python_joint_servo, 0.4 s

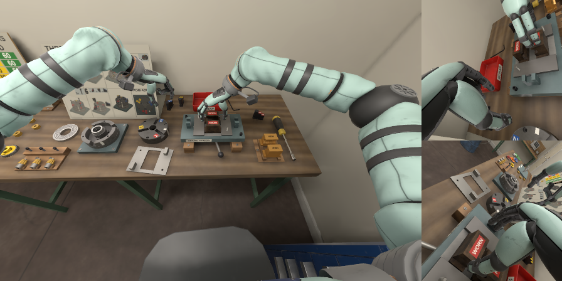R joints 87 52 -67 92 128 -71 -14, 519 -57 136, 0 0 -100, 7 100 0, 64, tips 13 1 104, 20 78 105, 5 77 105. L joints 81 56 -52 93 110 -79 22, 569 111 184, 0 0 -100, -59 81 0, 29, tips 12 -10 104, 12 -68 106, 5 -36 62. Torso joints 218. Base. Camera 156 -8 491, 59 -7 -80, -9 -100 2
right.servo_j([1.512, 0.912, -1.165, 1.609, 2.239, -1.230, -0.241])
right.gripper.move(0.064)
right.move_thumb(0.013, 0.001, 0.104)
right.move_index(0.020, 0.078, 0.105)
right.move_middle(0.005, 0.077, 0.105)
left.servo_j([1.421, 0.973, -0.907, 1.628, 1.929, -1.372, 0.379])
left.gripper.move(0.029)
left.move_thumb(0.012, -0.010, 0.104)
left.move_index(0.012, -0.068, 0.106)
left.move_middle(0.005, -0.036, 0.062)
torso.move(0.218)
base.move(0.000, 0.000, 0.000)

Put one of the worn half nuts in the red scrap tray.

right.servo_j([1.473, 0.898, -1.173, 1.608, 2.200, -1.199, -0.250])
right.gripper.move(0.062)
right.move_thumb(0.013, 0.002, 0.104)
right.move_index(0.020, 0.077, 0.105)
left.servo_j([1.420, 0.973, -0.907, 1.627, 1.928, -1.372, 0.378])
left.move_index(0.012, -0.069, 0.106)
left.move_middle(0.005, -0.036, 0.061)
